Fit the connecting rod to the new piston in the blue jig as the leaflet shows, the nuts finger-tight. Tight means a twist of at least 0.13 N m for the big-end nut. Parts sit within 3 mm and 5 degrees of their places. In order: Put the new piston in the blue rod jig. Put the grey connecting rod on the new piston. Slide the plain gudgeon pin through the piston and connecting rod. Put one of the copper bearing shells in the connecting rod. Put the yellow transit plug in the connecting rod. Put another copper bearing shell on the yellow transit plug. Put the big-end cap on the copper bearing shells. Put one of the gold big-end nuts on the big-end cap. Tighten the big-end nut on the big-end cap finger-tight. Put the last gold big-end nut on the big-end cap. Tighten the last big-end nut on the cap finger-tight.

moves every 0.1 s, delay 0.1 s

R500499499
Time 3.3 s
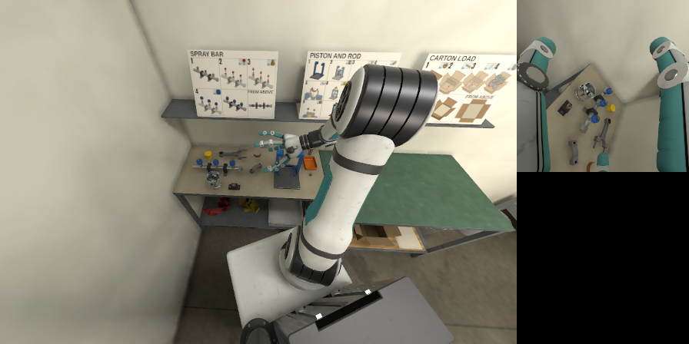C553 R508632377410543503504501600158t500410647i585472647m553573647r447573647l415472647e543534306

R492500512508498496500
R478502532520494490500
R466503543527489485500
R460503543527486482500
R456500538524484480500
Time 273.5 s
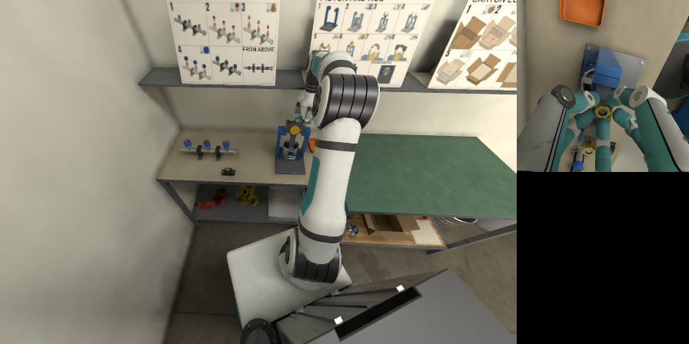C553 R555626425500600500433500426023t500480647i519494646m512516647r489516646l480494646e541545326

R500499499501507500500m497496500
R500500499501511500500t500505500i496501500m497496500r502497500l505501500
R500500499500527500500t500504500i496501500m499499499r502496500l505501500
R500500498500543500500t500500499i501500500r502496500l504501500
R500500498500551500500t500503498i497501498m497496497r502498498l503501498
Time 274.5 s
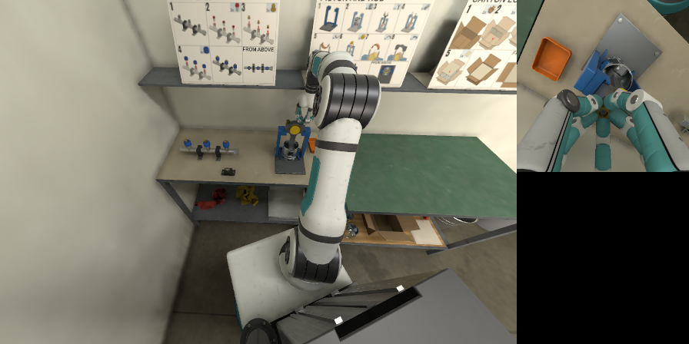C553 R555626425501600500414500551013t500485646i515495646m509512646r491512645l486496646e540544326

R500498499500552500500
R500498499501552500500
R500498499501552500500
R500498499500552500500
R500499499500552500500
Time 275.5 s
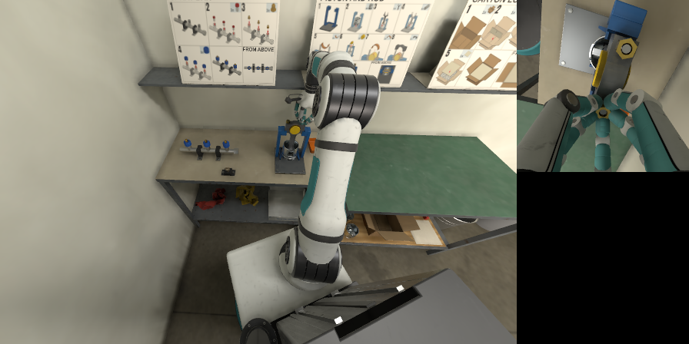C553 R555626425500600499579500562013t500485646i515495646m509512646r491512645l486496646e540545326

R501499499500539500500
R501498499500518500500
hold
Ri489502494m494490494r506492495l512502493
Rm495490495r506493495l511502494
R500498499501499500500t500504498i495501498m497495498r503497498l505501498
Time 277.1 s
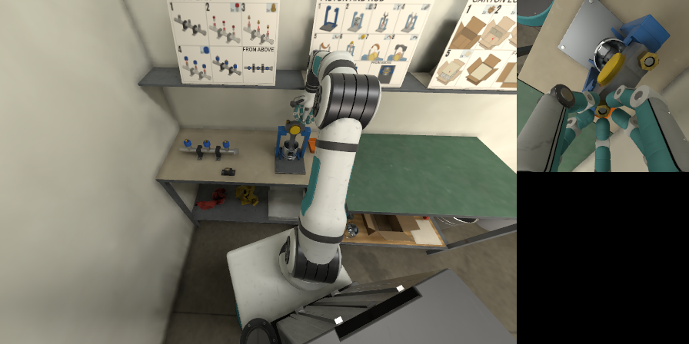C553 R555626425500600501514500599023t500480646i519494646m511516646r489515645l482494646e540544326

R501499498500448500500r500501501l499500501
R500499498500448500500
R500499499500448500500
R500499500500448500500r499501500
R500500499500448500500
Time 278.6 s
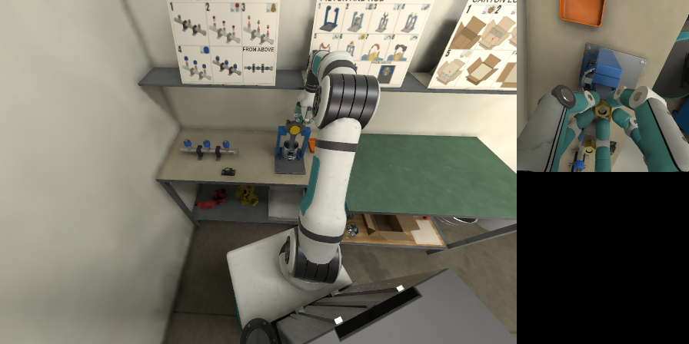C553 R555626425500600499434499425024t500480647i519494646m511516646r488517646l481494647e540545326

hold
R501500500501502500500t500503500i498500500m499498500r501499500l502501500
R501501500501505500500t500505500i496501500m498496500r502497500l505501500
R500501499501507500500t500506500m497496500
R500500499501512500500t500506500i496501500m497496500r502496500l505502500
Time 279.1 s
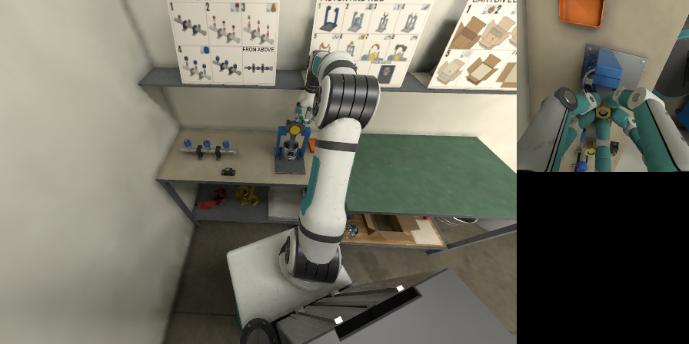C553 R555626426500600500430500428019t500483647i517494646m510514647r489515646l483495647e541545326

R500499499500527500500i496501500m500501500r503496500l504502500
R500499499500543500500t500500499i496501500m500501499
R500500499500550500500t500504497i497501498m496496497r502498498l504501497
R500500498500552500500t500507496i493503495m492490495r504495496l508502495
R500500499500552500500t500510495i489505492m490487492r506491493l512503492
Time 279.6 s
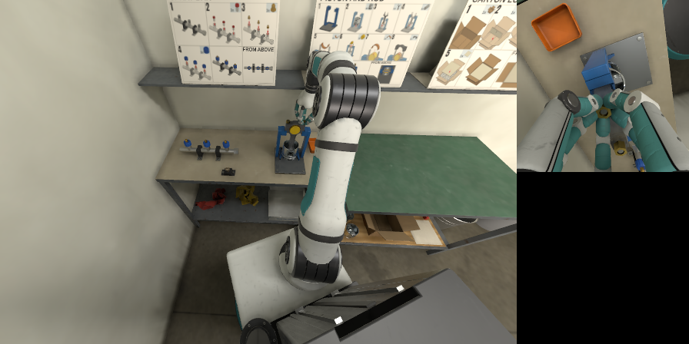C553 R555626425500600500400500496015t500486646i514494646m510513647r491513646l486496647e540545326

R500499499500552500500i489506493
R500499499500552500500m491488493l512502493
R500499499500552500500i490506494
R500499499500552500500
R500499500501553500500
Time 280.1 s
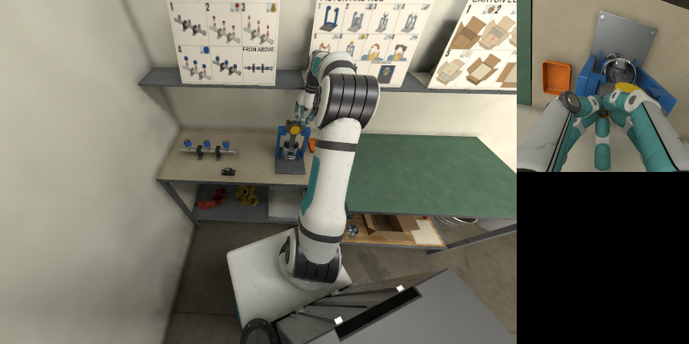C553 R555626425500600499440501580013t500487647i514495646m510512647r491512646l487496646e540545326

R500499500501553500500
R500499499500552500500
R500499499500552500500
R500499499500552500500r507494495
R500499499500552500500
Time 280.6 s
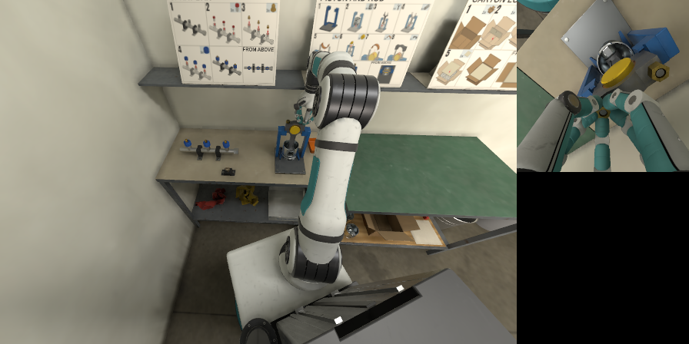C553 R555626425500600500532500595013t500487647i513495646m510512647r491512645l487496646e540545326

R501499499500552500500
R501499499500552500500
R501499500500552500500
R501499500500539500500
R501499499500518500500
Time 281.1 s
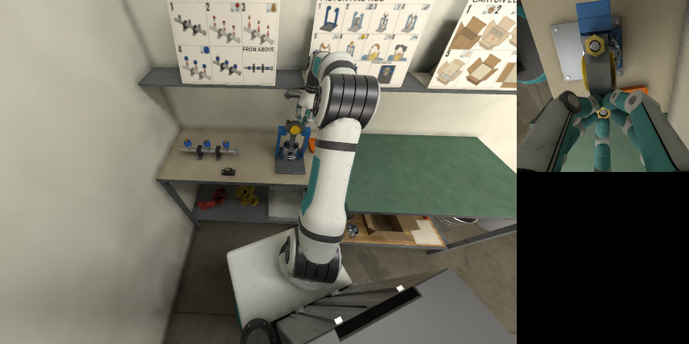C553 R555626426499600500594501535014t500487647i513495646m512511648r491512646l487496646e541545327

R501499499500505500500i490507493m487490491
hold
hold
Ri490506494m486491491r508493495l512501494
R501498499500499499500t500505498i495503497m492495496r504496498l507501497
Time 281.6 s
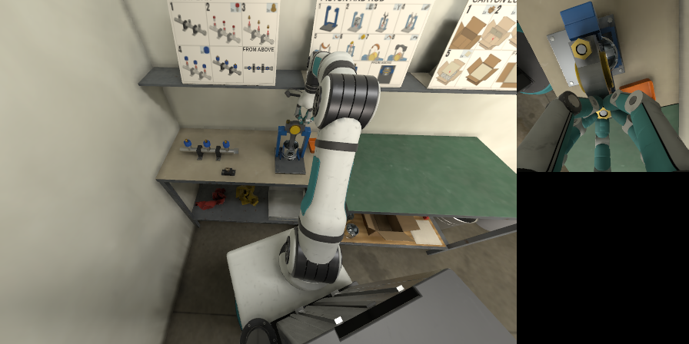C553 R555626425499600500595501530014t500487646i513495646m513511648r490512646l487496646e541545326

R501497499500498499500t500501500i499500500m499499500r501500500l501500500
R501496499500495500500t500499500i501500500m500501500r500500499l499500500
R502497499500491500500m501501500r500501500
R501498499500481500500t500499499i501500499r500501499l499500499
R501499499500465500500m501502500r499501500
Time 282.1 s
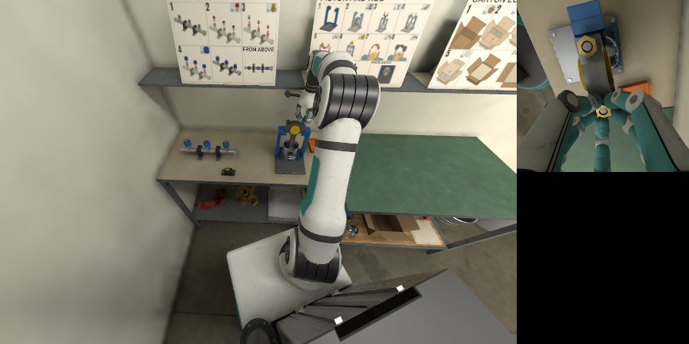C553 R555626425500600500589500545017t500485647i516495646m513512648r490513646l485495647e541545326

R500499499500453500500t500496499i504499499m503504500r497504500l496499499
R500499499500448500500t500494499i505499500m501504499r497504500l495499499
R500499499500448500500i504499501m499503499r498503500l496499500
R501499499500448500500t500498500r500501501
R500499499500448500500t500500501i500500501m498501500
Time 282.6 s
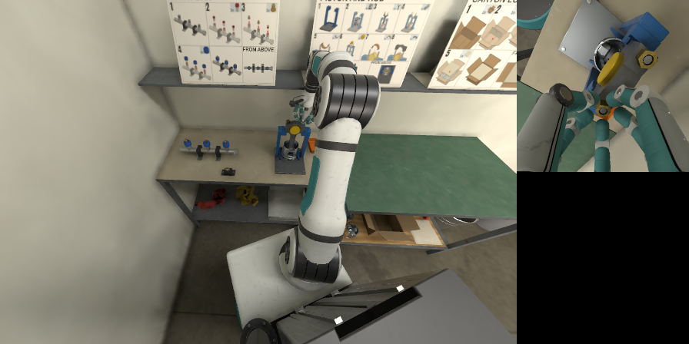C553 R555626425500600500518500598026t500479646i520494646m514516647r487517646l480494646e540545326

R500499499500448500500
R500499499500448500500r501499500
R500499499500448500500
R500499499500447500500
R500500499500447500500
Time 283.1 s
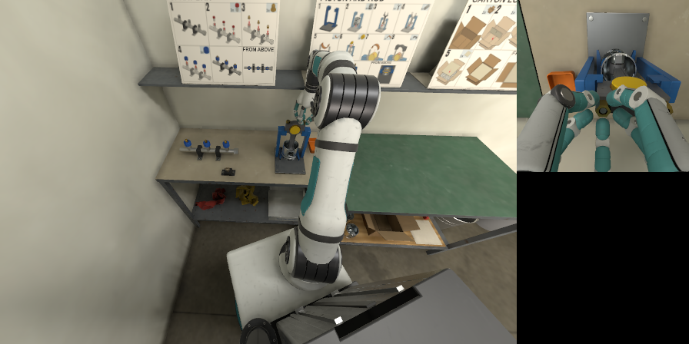C553 R555626425500600500429500570025t500479647i520494647m512517647r488516647l480494646e540545326

R500500499500449500500
R500499499500466500500
R500498499500486500500
hold
hold
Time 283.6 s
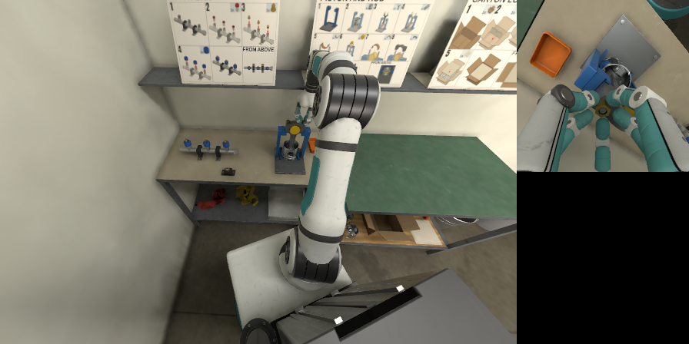C553 R555626426500600500404500527025t500479647i520494647m512517647r488516647l480494646e540545326

R501501499t500501500i499500500m499499500r501499500
R501502499500501500500t500505500i495501500m497496500r503497500l503501501
R500501499500502500500t500505500m496496500r503496500l504501501
Rt500506500i495502500m496495500r503496500l505501500
R500499498501501500500t500506500i495502500m496495500r503496500l506502500
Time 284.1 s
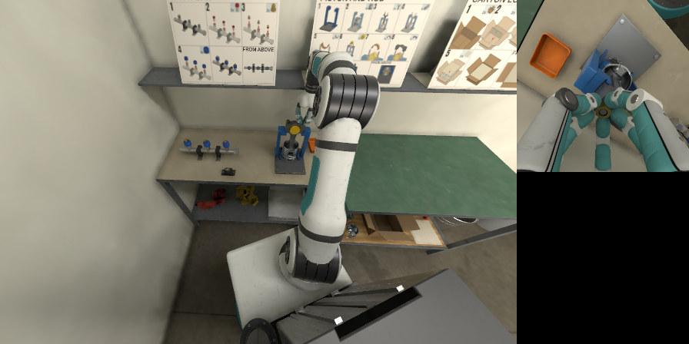C553 R555626426500600500404500529017t500483647i516495647m510513647r490514647l483495647e541545326

R500499499500502500500t500501499i494502499m499499499r501499499l506502499
R500500499500502500500t500506497i493502496m496494496r504494496l507502496
Rt500513492i484505489m489484488r511484488l518505488
R500500499500501500500t500521487i474509480m483477480r516477481l527508480
R500499499500502500500t500522486i472509479m482476478r517476479l529509478
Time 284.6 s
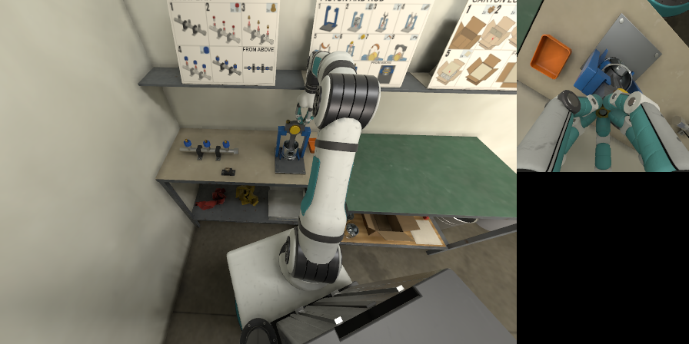C553 R555626425500600500405500531012t500486647i513496646m508511647r492512646l485495647e540545326

R501499499500505500500t500521486i473509480
R501499499500510500500m483477479
R500499499500516500500i474509480r515476480
R500499499500522500500m482477479r515475480
R500499499501526500500
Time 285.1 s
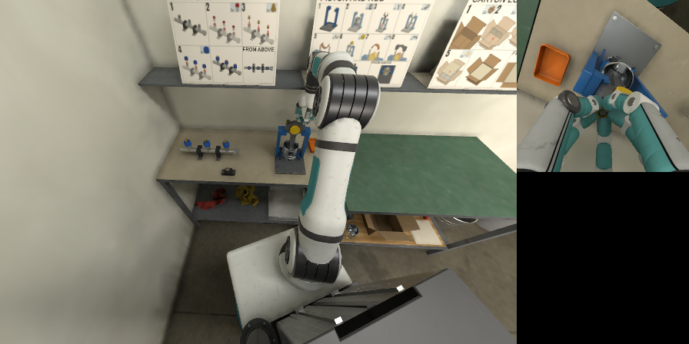C553 R555626425500600500415500552011t500487646i512495646m509510646r493512646l486496646e540545326

R500499499501529500500
R501499499500530500500
R501499499500530501500t500520487i474510480m481478479r514474480l528508479
R500499499500531500500
R500499499500531500500
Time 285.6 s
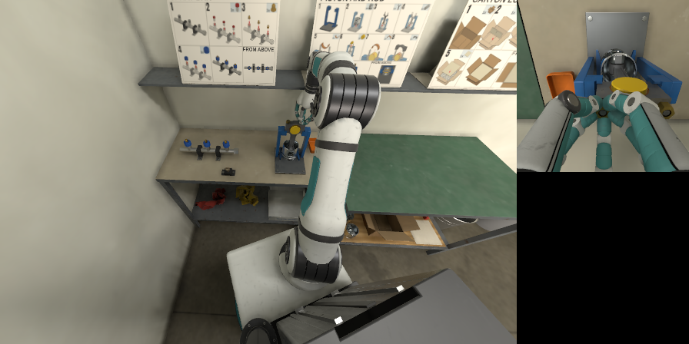C553 R555626425500600500455500589011t500487646i512496646m508510646r493512646l486496646e540545326

R501499499500530500500
R501499499500530500500
R501499499500530500500
R501499499501531500500r513474479
R501499499501531500500
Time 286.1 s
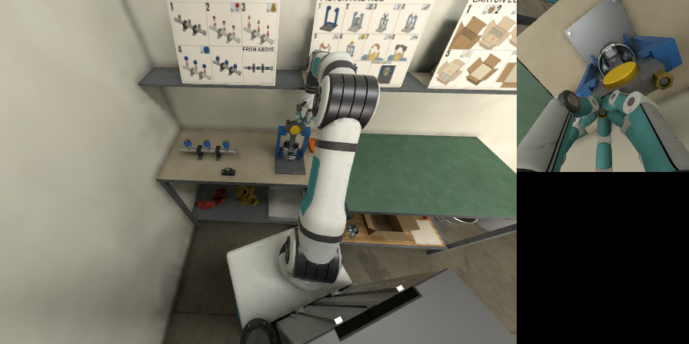C553 R555627425500600500510500599011t500487646i512495646m509510646r494513646l487494646e541545326

R501499499500530500500i475511480m480479479r512473479l526511480
R501499499500530500500
R501499499500529500500i476514480m478481479r510471479l526509480
R501499499500518500500
R501499499500507500500i477516481m476482480r507469479l527505480
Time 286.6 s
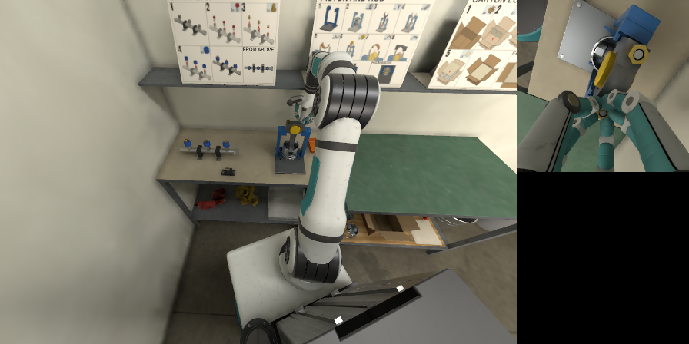C553 R555627425500600500555500583011t500487646i511493645m511508646r496514646l487497646e541545326

hold
Ri478517481r506469479l528505480
Rt501515491i482509487m484484486r508476484l522504486
R501498499t500505497i494505496m493495496r502491496l508502496
R501496499501500501500t500499500i501500500m500501500r500501500l499500500
R501496499501499501500m500501500
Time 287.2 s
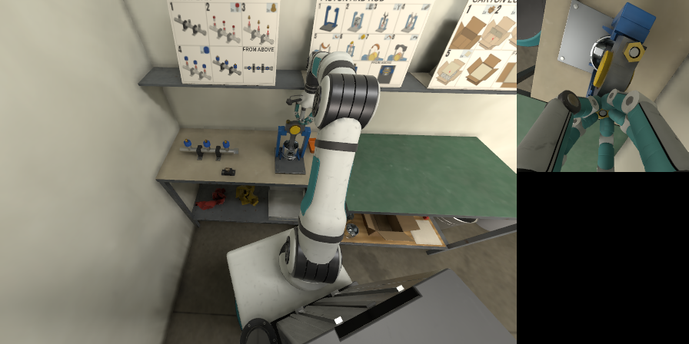C553 R555626425500600500556500583012t500486646i511492646m511508646r496514646l486497646e540545326

R500496499500499500500t500500499r500500499
Rt500500499i500501499m499500499r499500499l500500499
R500499499t500498499i502500499m500502499r498502499l497499499
Rt500496500i503499499m502504499r497503500l496499500
R501500499500499500500i503499499l496499500
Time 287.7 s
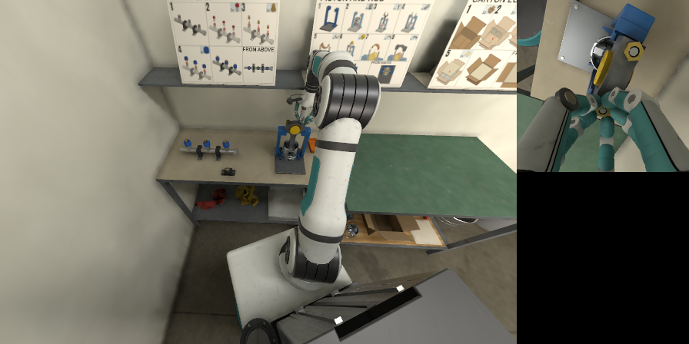C553 R555626425500600500556500583017t500484646i514492646m513510646r495517646l484496646e541545326

Ri503500500m501503500l499500500
R500499499i503501501m499503500r497499500l500499500
Rm498502501r496498501l500499501
Ri502501501m498502501
R500498499t500497501i503500501m500503501r497501501l497499501
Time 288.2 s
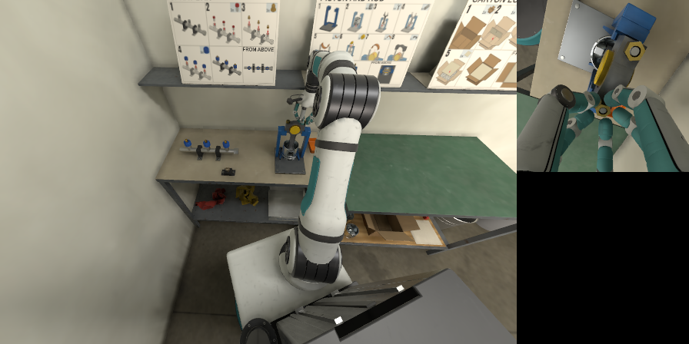C553 R555626425500600500555500584024t500481646i518492646m513515646r491518646l481495646e541545326

R500490498t500493501i506499501m503505500r496504500l494498500
R500481495t500490500i509498500m505508500r494507500l491497500
R502479486499502501500t500489500i511497500m506509500r493508500l490496500
R504483475497505502500t500489500i512497500m507510500r492509500l489496500
R507491463495508504500t500489500i512497500m507510500r493509500l489496500
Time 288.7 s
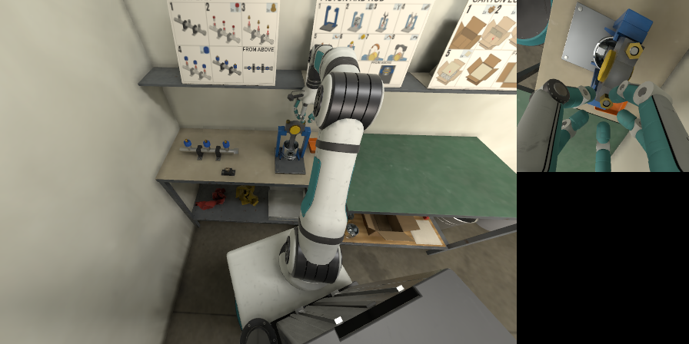C553 R555619422499600499557501582044t500469647i528490646m518524646r483524647l472491646e541541321

R508499453493511506500t500490500i511497500m507509500r493509500l489496500
R508505449493514507500
R507507448493516507500
R505510448493518508500
R503513449492520509500
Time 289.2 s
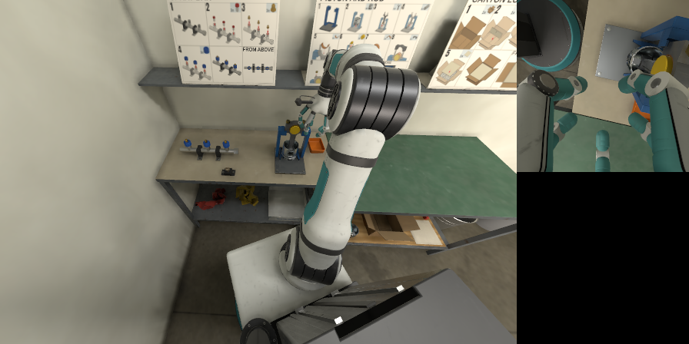C553 R559620396486598490574517565069t500457647i541487646m525534647r475534647l459487646e542534306

R501516453491523511500
R500518458490524512500
R499519467490525513500
R499520478491525513500
R500523492491525514500
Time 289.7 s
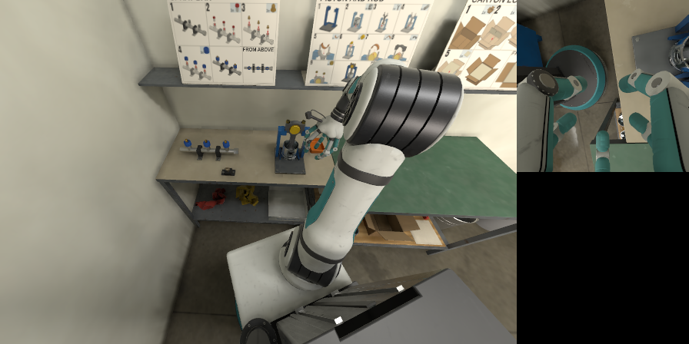C553 R558630375460591486587542524070t500457647i541487647m525534647r475535647l459486646e545532299

R503526505492525514500
R509529519497522510500
R513528528501518505500
R509518520501511502500
R503506507
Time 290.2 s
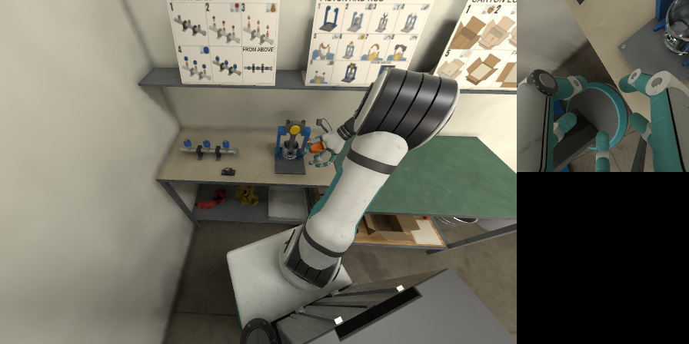C553 R561644382441581499580559487070t500457647i541487647m525534647r475535647l459486646e554538310

hold
hold
hold
hold
hold
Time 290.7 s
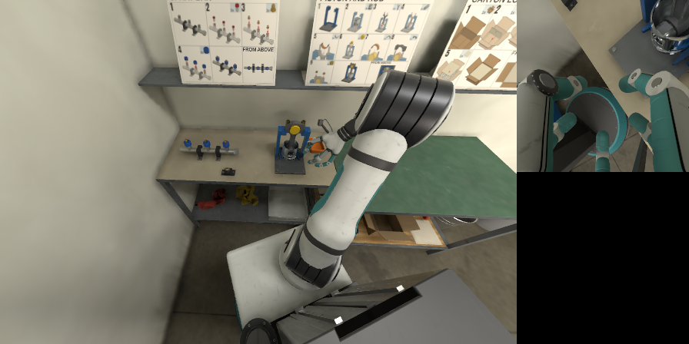C553 R561644383441581501580559486070t500457647i541487646m525534647r475535647l459486646e554538310

hold
hold
hold
hold
hold
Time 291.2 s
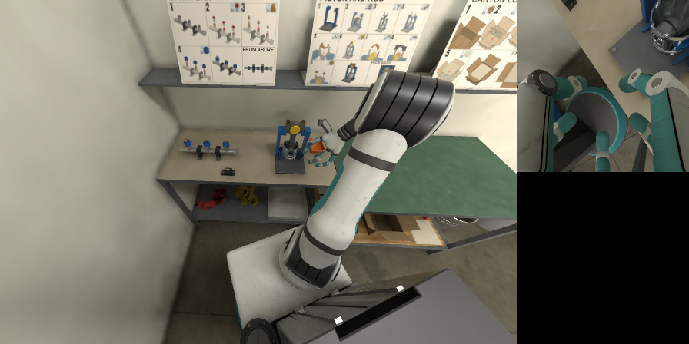C553 R561644383441581501580559486070t500457647i541487647m525534647r475535647l459486646e554538310

done
